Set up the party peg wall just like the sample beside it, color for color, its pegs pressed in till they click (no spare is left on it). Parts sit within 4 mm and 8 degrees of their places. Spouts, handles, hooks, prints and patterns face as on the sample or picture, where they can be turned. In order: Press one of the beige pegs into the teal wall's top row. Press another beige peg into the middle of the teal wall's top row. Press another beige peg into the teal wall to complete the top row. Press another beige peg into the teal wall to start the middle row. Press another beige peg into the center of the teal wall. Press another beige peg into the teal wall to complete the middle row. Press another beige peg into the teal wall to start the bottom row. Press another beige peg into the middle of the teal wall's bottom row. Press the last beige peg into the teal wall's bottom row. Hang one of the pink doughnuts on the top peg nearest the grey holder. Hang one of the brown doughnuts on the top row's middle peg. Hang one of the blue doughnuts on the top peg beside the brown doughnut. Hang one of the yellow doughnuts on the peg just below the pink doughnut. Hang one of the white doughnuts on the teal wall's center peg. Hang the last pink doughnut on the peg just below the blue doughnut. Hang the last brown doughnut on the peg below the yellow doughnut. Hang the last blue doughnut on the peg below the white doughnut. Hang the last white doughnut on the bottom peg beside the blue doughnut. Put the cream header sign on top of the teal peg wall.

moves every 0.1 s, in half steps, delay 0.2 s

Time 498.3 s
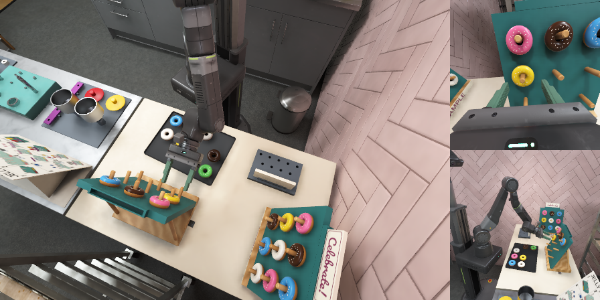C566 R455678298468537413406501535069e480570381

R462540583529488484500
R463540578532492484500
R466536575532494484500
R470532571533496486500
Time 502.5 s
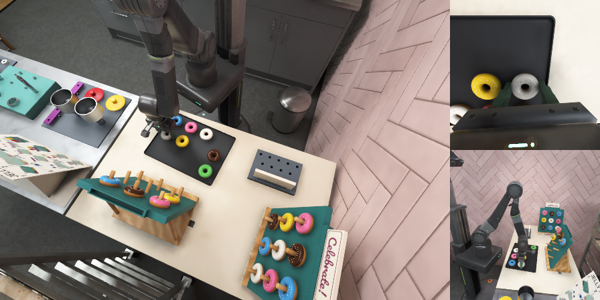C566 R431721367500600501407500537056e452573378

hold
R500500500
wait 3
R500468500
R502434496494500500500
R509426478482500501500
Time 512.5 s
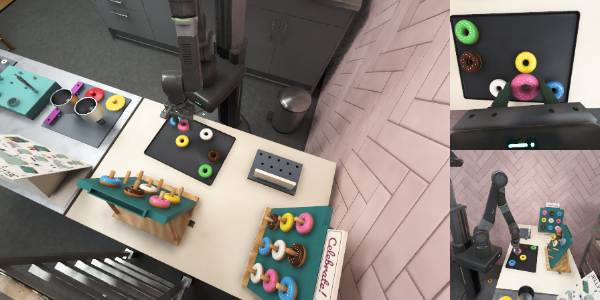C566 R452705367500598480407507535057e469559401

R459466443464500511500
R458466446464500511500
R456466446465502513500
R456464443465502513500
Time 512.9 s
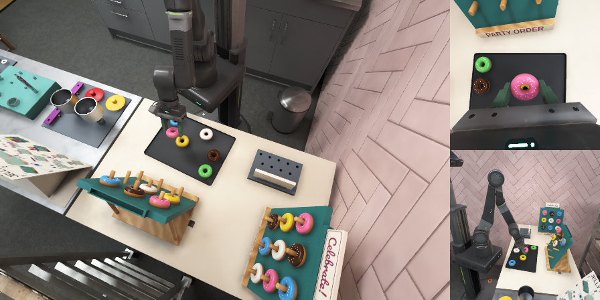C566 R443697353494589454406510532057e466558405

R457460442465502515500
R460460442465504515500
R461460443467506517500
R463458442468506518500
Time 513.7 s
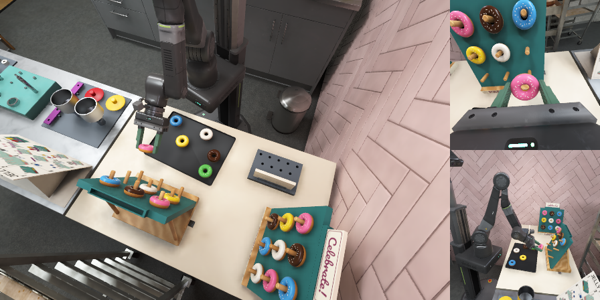C566 R425680327474551418406504533057e461562396

R477492454486504508500
R487500471
R495500488
R499500499
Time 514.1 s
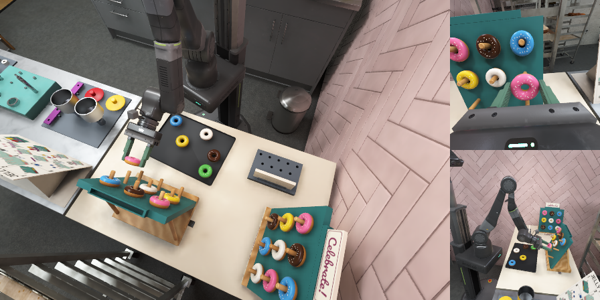C566 R418676313465535413407500537057e459567386

hold
hold
R496504490
R493510477
R487516463501500501500
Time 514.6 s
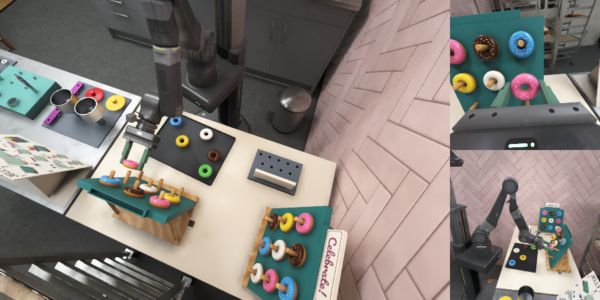C566 R417676311465534413407500537057e458568384

R484518455
R485516463
R488510475500500500512
R493504490
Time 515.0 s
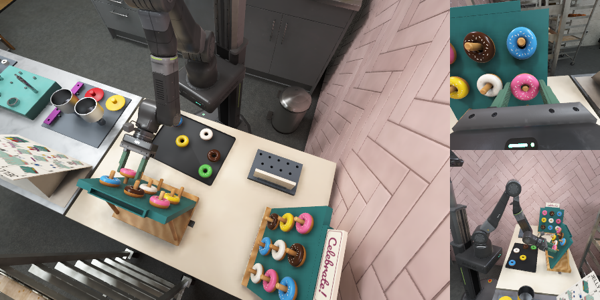C566 R414679303465534413407499537057e456572378

R499500499
hold
hold
hold
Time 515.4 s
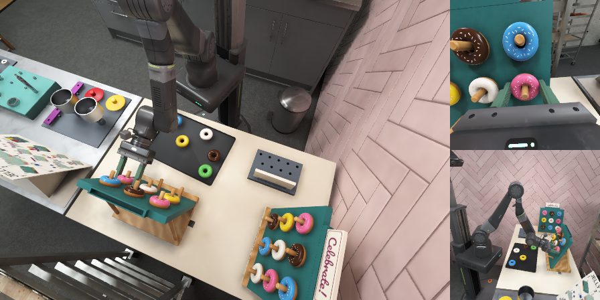C566 R412681300465535413407499537057e455574376

hold
hold
R511488530
R524478559
R539482572506496495500
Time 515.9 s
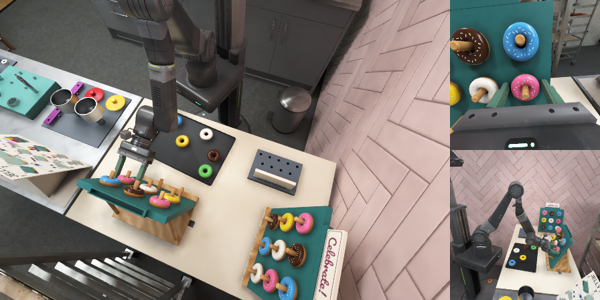C566 R413681300465535413407499537069e455574376

R549494571513492488500
R556510558521490484500
R556522541525488480500
R557528529529488479500
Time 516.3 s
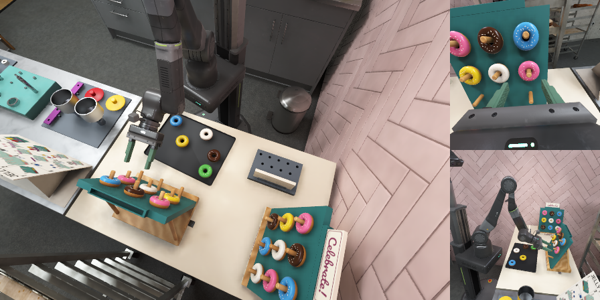C566 R422678315471543414406503534069e459567386

R557530527531490480500
R560528527529492481500
R561528525530492483500
R563528524533494483500
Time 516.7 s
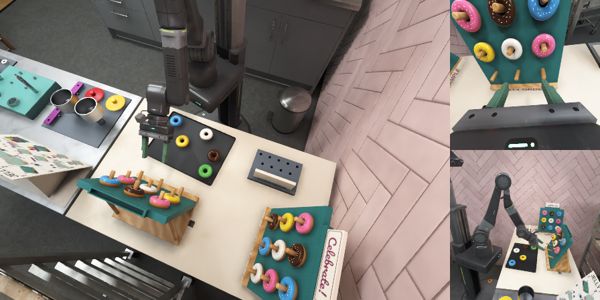C566 R435685322485564424405511528069e463562395

R564528523533496483500
R567526523533496486500
R568524524535498487500
R571524527534500490500
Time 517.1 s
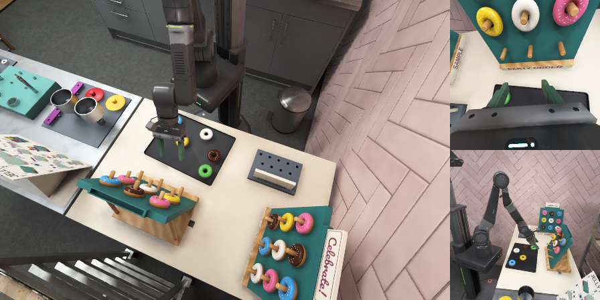C566 R449691327497581442405516527069e468561398

R572524529536500492500
R571524527536500494500
R571526527536500497500
R570530528535502500500
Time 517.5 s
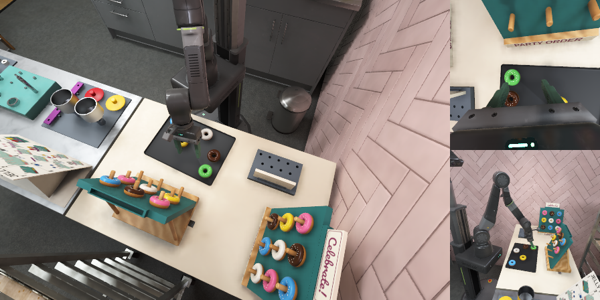C566 R464697332503594466406515532069e473561397

R570534528535504503500
R560542527530504503500
R546546520522502504500
R522538512513500502500
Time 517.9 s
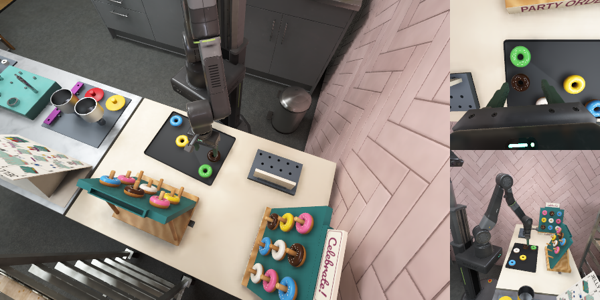C566 R480704338501600492407504536069e482565390

R504526504
R497512503
hold
R500500500
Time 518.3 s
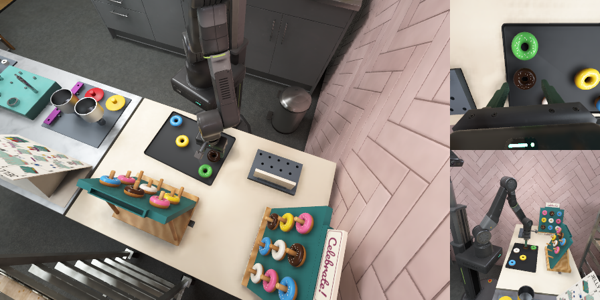C566 R484712340500600500407500537069e488570382

hold
hold
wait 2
R500518503
R500536503501502501500
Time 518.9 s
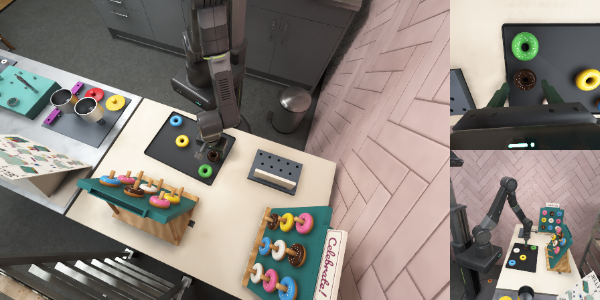C566 R484712340500600500407500537069e488571381

R500542503
R500536503500500500496
R499524501
R499510501
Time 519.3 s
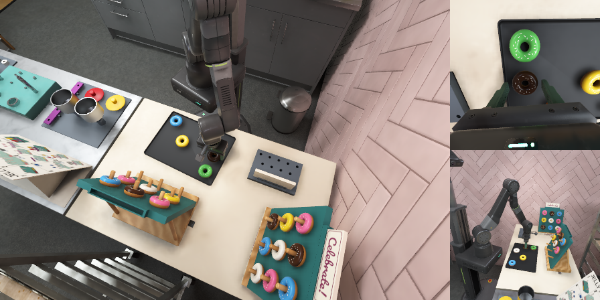C566 R484718340499600501407499538069e490575376

hold
R500500503500500500496
hold
R499498501500500500496
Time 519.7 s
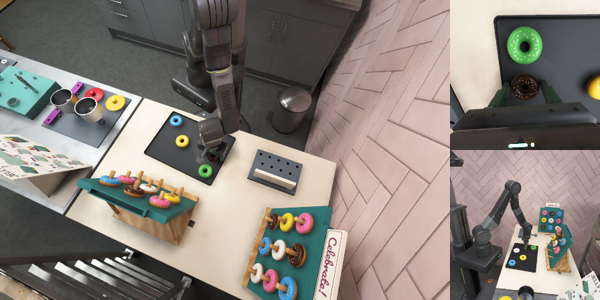C566 R484722340500600500407500537065e491577373

R499498501
R499498501499500499496
hold
R500498503500500500500
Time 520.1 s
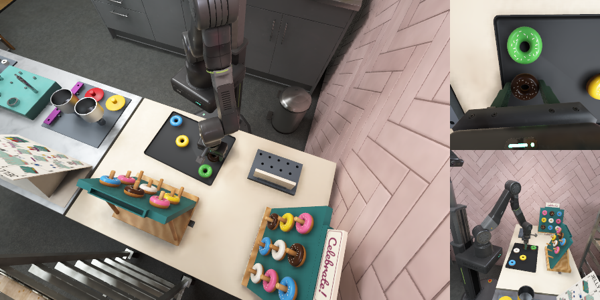C566 R484722340500600500407499538058e491577373

hold
R499494501
R499466501500500500506
R496440498496500498500
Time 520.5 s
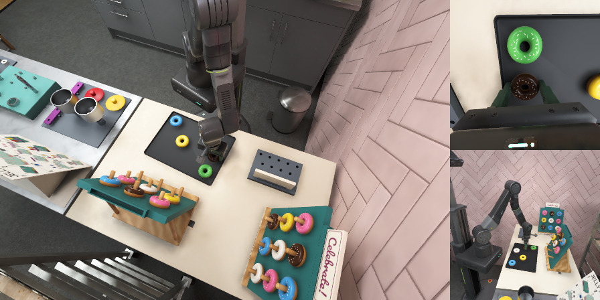C566 R484722340500600500407500537057e491577373

R488440490485498492500
R481454479472496487500
R476472473467496487500
R474484472465496491500
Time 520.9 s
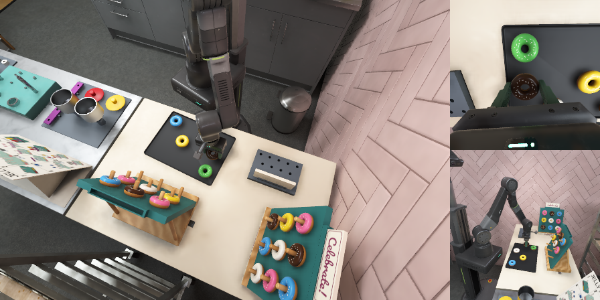C566 R483712339503600495407504537057e487570382

R473490473465496497500
R470490473463496501500
R471490472463498504500
R471492472464498506500
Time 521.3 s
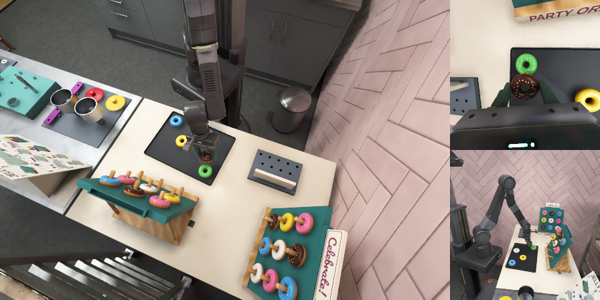C566 R478708333509595470407519530057e481567386

R470490473464500508500
R470488473463502510500
R473484473465504513500
R476482473467506514500
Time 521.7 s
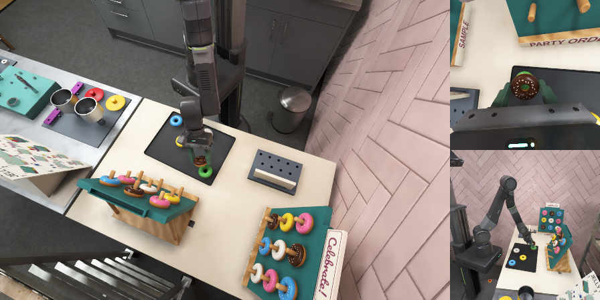C566 R472706326506583445405522523057e480568383

R478480474470508517500
R481478474471510519500
R486478472472512520500
R487476471472514520500
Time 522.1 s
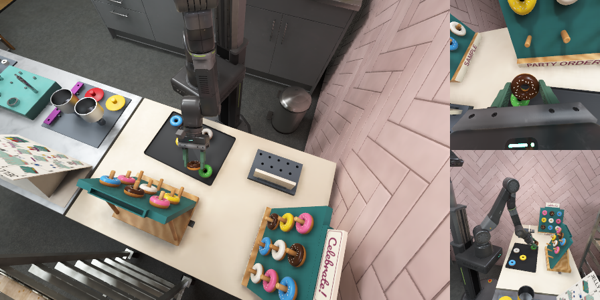C566 R466702320495567426404517522057e481572378

R486476470474516522500
R485478465476516522500
R486484461479514519500
R485492460484512515500
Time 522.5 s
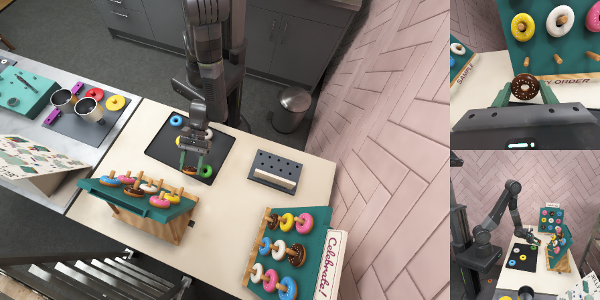C566 R463697313477548415405507529057e487576373

R486498467490508509500
R488502478
R495502491
hold
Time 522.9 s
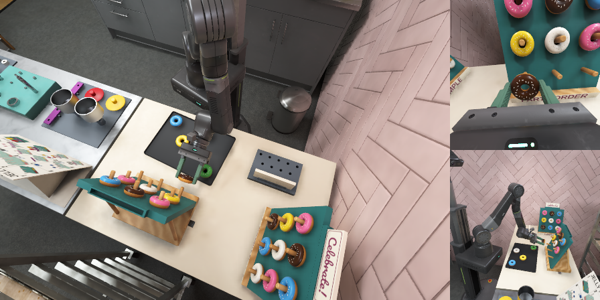C566 R460695304465534413407500537057e489582367

hold
R495504488
R488510473
R483516461
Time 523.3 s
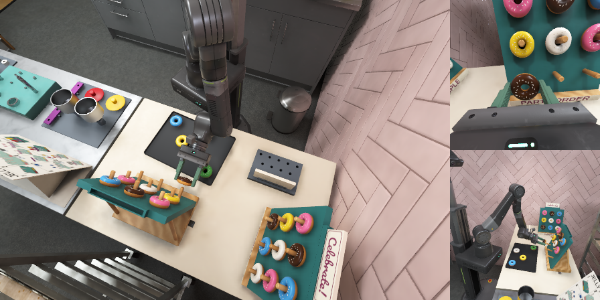C566 R459696302465534413407500537057e489583366

R481518455
R485514463
R488512475500498500512
R493504490
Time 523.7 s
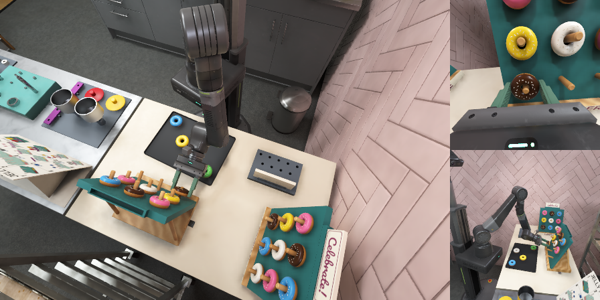C566 R456700293465534413407500537057e486587361

R497500500
R500498503
hold
hold
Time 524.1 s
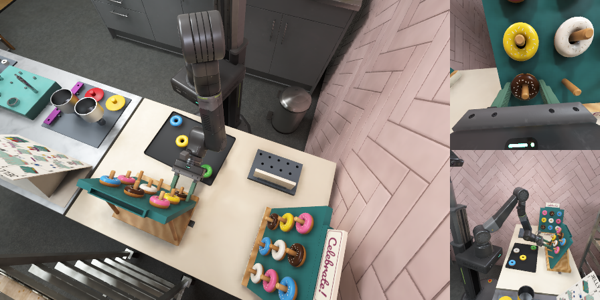C566 R454701290466534413407500537060e484589359

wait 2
R509488530
R520478560501500499500
R519476583506498495500
R507484594512496492500
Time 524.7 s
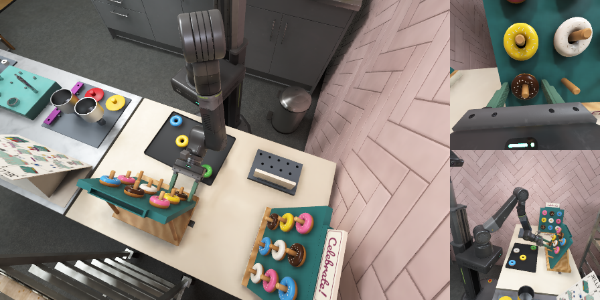C566 R455700293466534413407500537069e485588360

R490498596520492487500
R476508592526490484500
R469512588529490484500
R471514584530492483500
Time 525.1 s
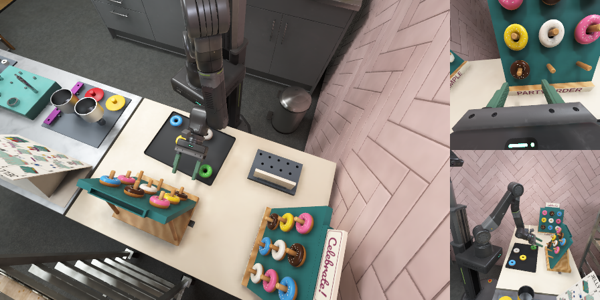C566 R457697312471544415406503533069e485578370

R472516582532494484500
R475514582532494484500
R477512581533494486500
R477512581533496489500
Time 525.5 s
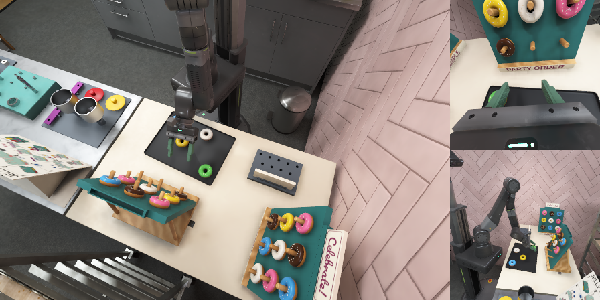C566 R451700331483566426404507528069e475570380

R481510580533500492500
R482506579534502493500
R485504576536504492500
R488504576536504492500
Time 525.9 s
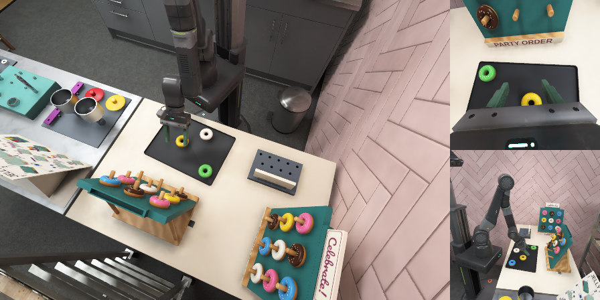C566 R447703349492583445405509528069e468563392

R488504573534504493500
R486506573534504493500
R486508573536504494500
R486512570534504496500
